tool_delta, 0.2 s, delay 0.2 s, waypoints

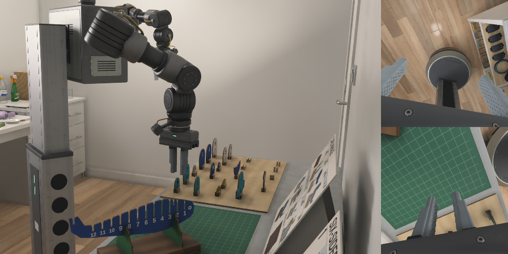R -26 373 1200, 0 100 0, -84 0 55, 24. L -131 183 2066, 0 100 0, 59 0 -81, 110. Base. Camera 515, 1 20 98, 100 -3 0

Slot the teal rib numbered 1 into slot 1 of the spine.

R399523511500500483499 L500500500500500500500 B500500499
